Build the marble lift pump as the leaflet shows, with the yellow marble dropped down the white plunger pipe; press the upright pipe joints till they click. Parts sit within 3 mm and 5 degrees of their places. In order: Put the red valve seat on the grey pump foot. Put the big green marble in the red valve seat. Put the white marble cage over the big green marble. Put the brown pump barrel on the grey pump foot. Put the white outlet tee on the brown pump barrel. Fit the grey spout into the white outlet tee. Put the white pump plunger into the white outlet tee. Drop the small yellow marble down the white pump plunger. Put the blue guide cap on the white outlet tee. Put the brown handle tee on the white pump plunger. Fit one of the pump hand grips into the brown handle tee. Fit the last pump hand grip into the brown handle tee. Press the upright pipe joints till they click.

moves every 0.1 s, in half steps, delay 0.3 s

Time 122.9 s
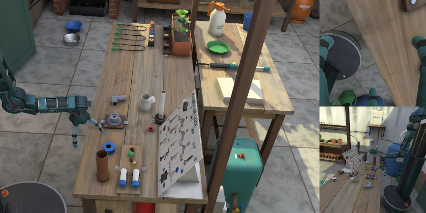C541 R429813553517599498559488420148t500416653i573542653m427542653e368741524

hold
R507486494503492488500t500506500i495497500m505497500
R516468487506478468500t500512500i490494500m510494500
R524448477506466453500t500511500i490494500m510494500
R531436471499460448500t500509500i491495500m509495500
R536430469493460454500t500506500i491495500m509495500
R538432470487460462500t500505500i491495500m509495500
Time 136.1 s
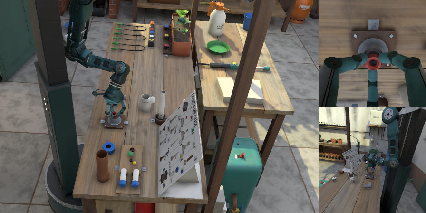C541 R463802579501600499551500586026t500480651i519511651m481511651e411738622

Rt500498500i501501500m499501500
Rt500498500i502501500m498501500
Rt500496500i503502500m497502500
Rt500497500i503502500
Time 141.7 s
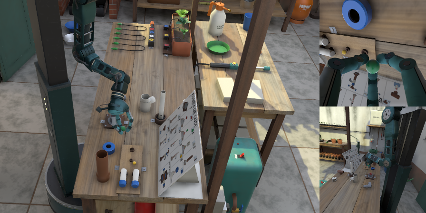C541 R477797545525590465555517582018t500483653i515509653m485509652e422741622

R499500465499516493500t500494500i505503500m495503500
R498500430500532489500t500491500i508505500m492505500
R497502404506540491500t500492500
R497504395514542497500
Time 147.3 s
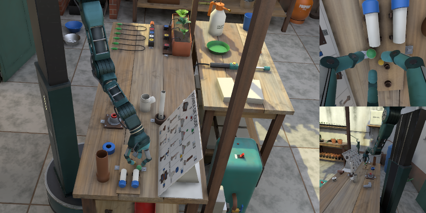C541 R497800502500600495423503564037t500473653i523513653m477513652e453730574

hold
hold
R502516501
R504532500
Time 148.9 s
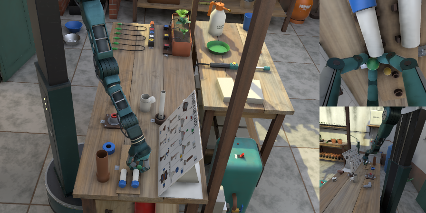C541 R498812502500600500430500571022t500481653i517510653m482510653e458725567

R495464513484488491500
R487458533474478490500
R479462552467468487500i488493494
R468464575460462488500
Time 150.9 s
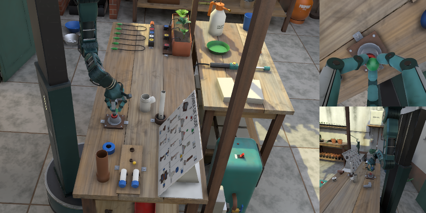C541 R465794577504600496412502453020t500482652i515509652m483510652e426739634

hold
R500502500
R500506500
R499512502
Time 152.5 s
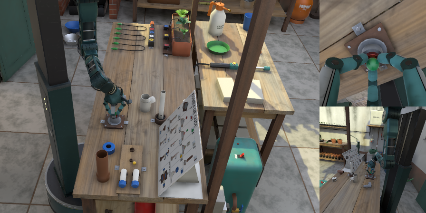C541 R463802579500600500413500450024t500481652i517510652m482511652e426739633

R502496501t500497500i503502500m499501500
R509478504499496497500t500492500i508504500m493504500
R520458510497490497500t500489500i510506500m490506500
R540446518495480496500m492505500
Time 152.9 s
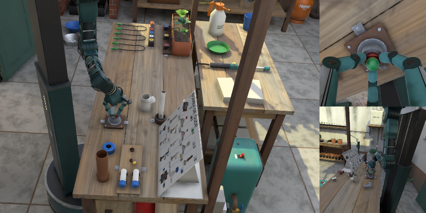C541 R463802579500600500413500451030t500477652i520511652m479512652e426739633

R561446526492472493500
R583448535491466486500
R595452542488464480500
R601456549488466476500
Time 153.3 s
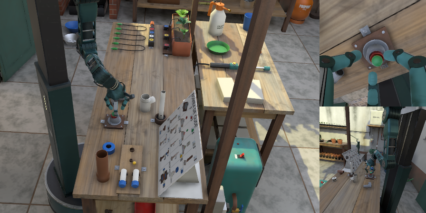C541 R467795581502600498417500444050t500467652i529517652m471517652e424739633

R603460554488468471500
R604464559491470468500
R605468561493474469500
R606476558497482475500
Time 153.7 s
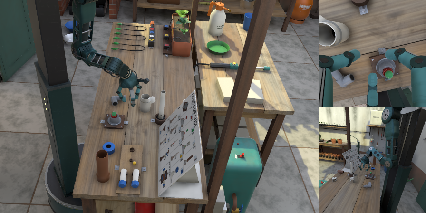C541 R486784590515598492434504425053t500465652i530517652m470517652e419740626

R610486553501488481500
R616500544506498490500
R618514532511506500500
R620532524517514511500
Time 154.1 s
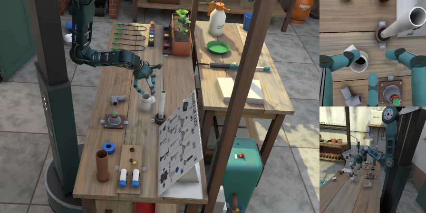C541 R509778602536593490450510414053t500465652i530518652m470517652e420741618

R617546519520520521500
R612556521517522528500
R604560524513520533500
R586562528508518533500
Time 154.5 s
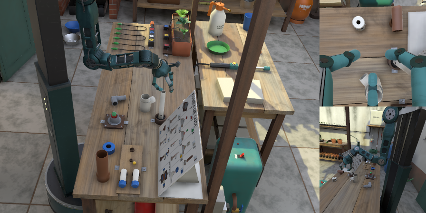C541 R533780610536593496447516416053t500465652i530518652m470517652e439742611

R567558527503514531500
R539548520499510525500
R518534509498506516500
R504518501
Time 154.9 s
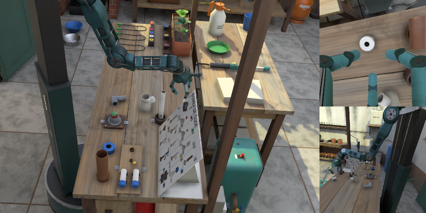C541 R554792616514599501433510426053t500465652i530518652m470517652e468734609

R501506498499502502500
hold
hold
hold
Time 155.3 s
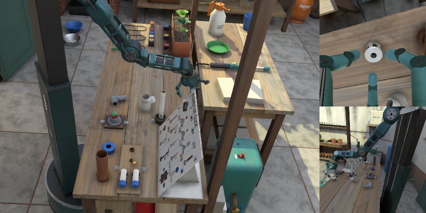C541 R559800619500600500429500429053t500465652i530518652m470517652e482727610

hold
R500514500
R501528498
R501534498
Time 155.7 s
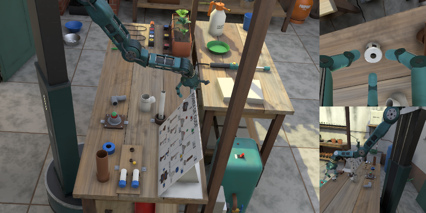C541 R559800619500600500429500430053t500465652i530518652m470517652e482727610

R501530498t500502500i498499500m501499500
R498524499t500507500i493496500m506496500
R500514500t500500501i499499500m501500500
R500506500t500504499i493496498m507496498
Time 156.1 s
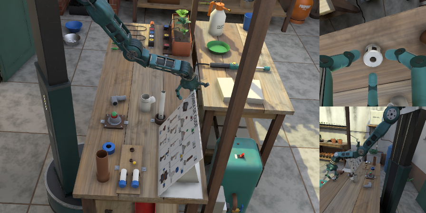C541 R559805619500600500429500430053t500465652i530518652m470517652e484725610

Rt500503500i497498500m502499500
Rt500505500m503498501
Ri498499501m502499501
Rt500501500i501500500m501500500
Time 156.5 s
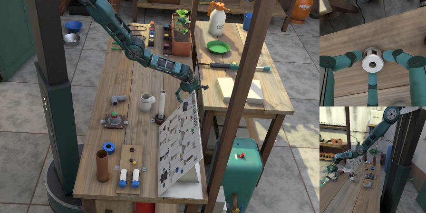C541 R559808619500600500429500430045t500469652i526515652m473515652e486724610

Rt500505499i494496498m506497498
Rt500510496i488493495m512493495
Rt500511496i486492494m513492494
R500496500
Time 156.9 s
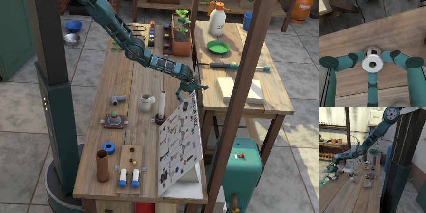C541 R559808619500600500429500430038t500473652i524514652m476514652e486724610

R497476497502498494500t500507498i490494496m509495497
R488454493503496488500m509495497
R467444485503494482500t500507497m510494496
R448442479502490479500t500509496i488493495m512493495
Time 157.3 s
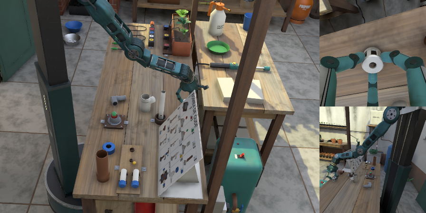C541 R559808619500600500429500430034t500475652i522513652m478513651e485724610

R429442478500488474500t500510496i486492494m513492494
R414442478493486469500t500510496i485491493m514492494
R400444480488486470500
R392444480483486472500i486492493
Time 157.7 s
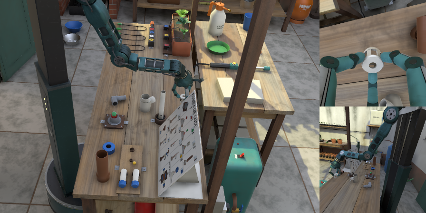C541 R552796616514599502434511426034t500475651i522513652m477513652e469734609

R386448478481488477500
R387456470484492487500
R390470458490498498500
R396484443496506509500
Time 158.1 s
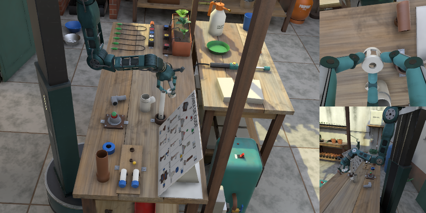C541 R531784611535594496444517419034t500475651i521512651m478513651e441742611

R399498434501514520500
R402508428507518526500
R399514429510522528500
R395516434512524529500
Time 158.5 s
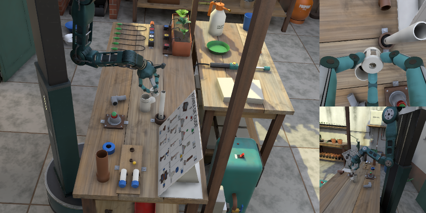C541 R509778601535593491444513418033t500475651i521512651m478513651e420741617

R391518444513528527500
R392518453512532524500
R396520463509532521500
R412524473506530517500
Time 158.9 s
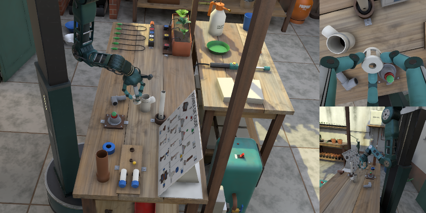C541 R487781587516599494430507429033t500475651i521512651m478513651e421740624

R434526482506524513500
R460524488503516510500
R481518494t500508497i489494495m511493495
R493510497t500507498i491495497m510494496
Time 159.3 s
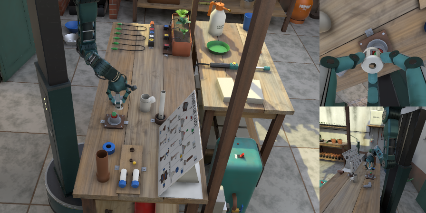C541 R467785581503600499416502446033t500475651i521512651m478513651e425739631

Rt500506498m509495496
hold
hold
R502506501499502502500
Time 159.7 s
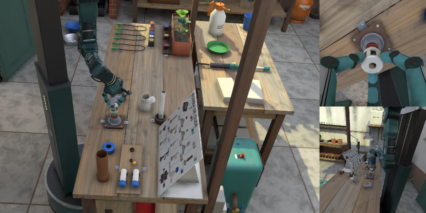C541 R463788579500600500413500450034t500475652i522512652m478513651e426739633

R502512501499502504500
R502520501498500506500
R500524500
R500526500
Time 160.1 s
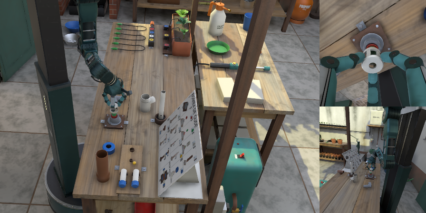C541 R463789579499600499413499451034t500475652i522512652m477513651e426739633

R500526500
R500522500
R500518500t500505498i493496497m507496497
R500512500t500502499i497499499m502499499
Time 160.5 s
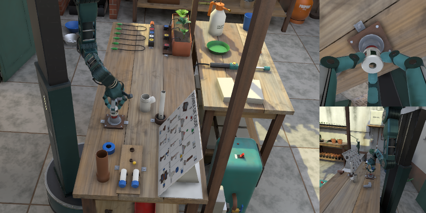C541 R463794579497600498413497451034t500475652i522512652m477513651e425739633

R500506500t500499500i501500500m499500500
R500502500t500499500i501501500
Rt500498500i502501500m499501500
Rt500498500i502501500m498501500
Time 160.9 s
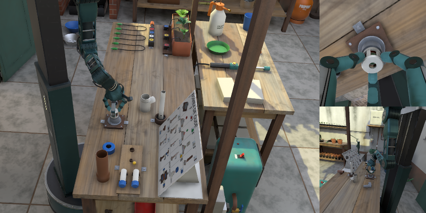C541 R463797579497600498413497451036t500474652i522513652m476514652e425739633

Rt500496500i503502500m497502500
Rt500496500i503502500
Ri503502500
R501496498498500499500t500497500i503502500m498501500
R508478490492502493500t500492501i508504501m493504501
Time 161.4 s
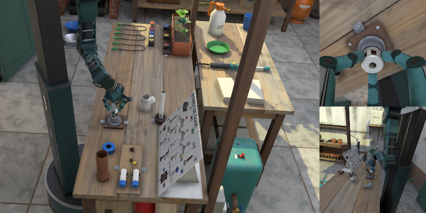C541 R463798579497600498413497451042t500471652i525514652m474515652e425739633

R517458479484504485500t500492501m493504501
R528446457474508474500
R540444438464512466500
R546444422461516463500
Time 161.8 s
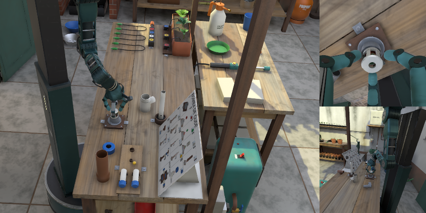C541 R464796579499600496413497451051t500466652i529517652m471517652e425739634

R551444410463518464500
R555448401471520471500
R557452400481520477500
R560456399493522486500
